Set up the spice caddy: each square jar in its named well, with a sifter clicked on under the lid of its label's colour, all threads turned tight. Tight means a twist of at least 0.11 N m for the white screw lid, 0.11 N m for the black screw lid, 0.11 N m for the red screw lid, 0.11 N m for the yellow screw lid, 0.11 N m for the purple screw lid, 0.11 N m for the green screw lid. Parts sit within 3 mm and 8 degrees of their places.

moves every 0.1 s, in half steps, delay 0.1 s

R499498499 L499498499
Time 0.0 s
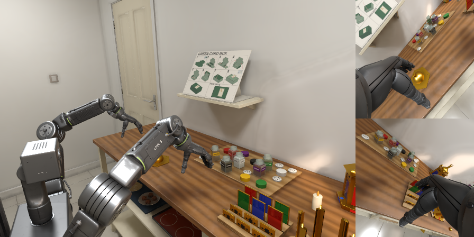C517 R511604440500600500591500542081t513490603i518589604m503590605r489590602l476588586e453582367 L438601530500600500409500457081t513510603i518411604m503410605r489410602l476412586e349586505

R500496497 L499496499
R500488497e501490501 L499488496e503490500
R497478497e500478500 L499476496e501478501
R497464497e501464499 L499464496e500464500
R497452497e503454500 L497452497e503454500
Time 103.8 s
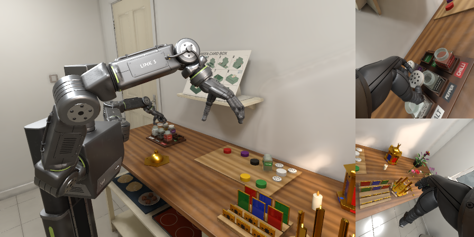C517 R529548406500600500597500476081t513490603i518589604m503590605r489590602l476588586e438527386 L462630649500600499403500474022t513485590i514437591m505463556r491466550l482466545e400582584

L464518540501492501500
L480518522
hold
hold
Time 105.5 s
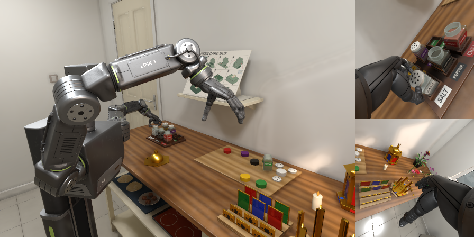C517 R529548406500600500597500476081t513490603i518589604m503590605r489590602l476588586e438527386 L454637659500600500405500469022t513485590i514437591m505463556r491466550l482466545e405588586

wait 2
Lt500499500i500502500
L497498500t500501500i500500501
Li500499500
Lt500502500i500498500
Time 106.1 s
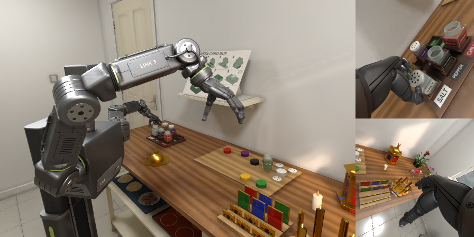C517 R529548406500600500597500476081t513490603i518589604m503590605r489590602l476588586e438527386 L454637659500600500405500469023t513486590i514436591m505463556r491466550l482466545e405588586

L499496499t499502500i500498499
L499492499t498503500i499497499
L502484496t499503500i499497500m500500502r500500502l500500501
L504478496t500502500m500500504r500501502l500500502
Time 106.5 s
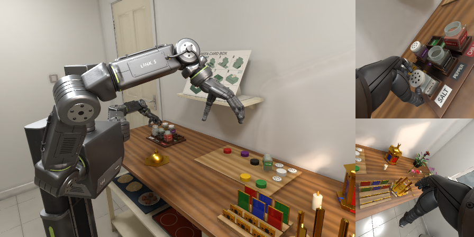C517 R529548406500600500597500476081t513490603i518589604m503590605r489590602l476588586e438527386 L454637660500600500405500469028t512488591i513433591m505463556r491466550l482466545e405588586

Lt501501500m500500505r500501503l500500502
L500488497
Lm500500502r500500502l500500501
Lm500500501r500500502l500500501
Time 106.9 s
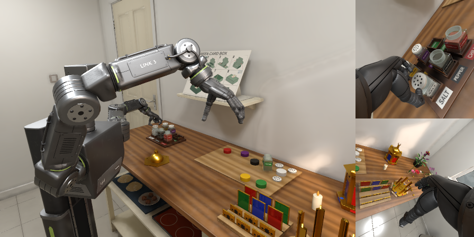C517 R529548406500600500597500476081t513490603i518589604m503590605r489590602l476588586e438527386 L455634659500600500405500469029t513490591i513432591m505464561r491467553l481466547e405587586

Ll500500501
hold
L499500499t501494500i501505500r500500501l501501502
L499502499t501489500i501511501
Lt500497500i500502500l501501501
L497502497t500497499i500503499m500500499r500499498l500500499
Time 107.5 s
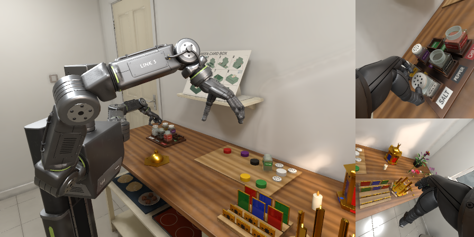C517 R529548406500600500597500476081t513490603i518589604m503590605r489590602l476588586e438527386 L455634659500600500405500469022t513485591i514437591m505464562r491467555l482467550e405587586

L497502497t500501500i500504500m500500501r500499500l500501500
L497502497t501499500i501505500l500500501
L499506499t501498500m500500501r500500501
L499512499t501496500i500499500
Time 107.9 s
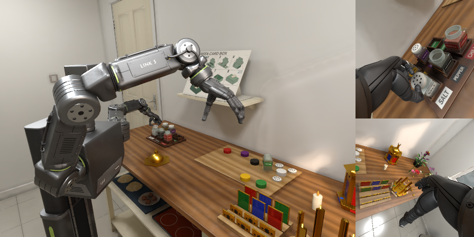C517 R529548406500600500597500476081t513490603i518589604m503590605r489590602l476588586e438527386 L455635659500600500405500469018t513483591i514441591m505464562r492466555l482467550e405587586

L497520500i499500500
L497528500t500498500i500504500m500500499r500500499l500500499
L499532501t501498500i501505500m500500498r500500498l500500498
L499536501m500500497r500500497e501508499
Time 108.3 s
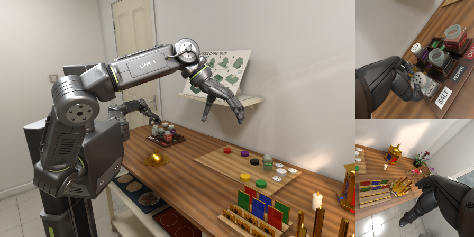C517 R529548405500600500597500476081t513490603i518589604m503590605r489590602l476588586e438526386 L455635659500600500405500468016t513480589i514440590m505464562r492466555l482467550e406588586

L499538501m500500497l501500498
Lt501499502r500500498l501500498
hold
Lm500500498r500499499
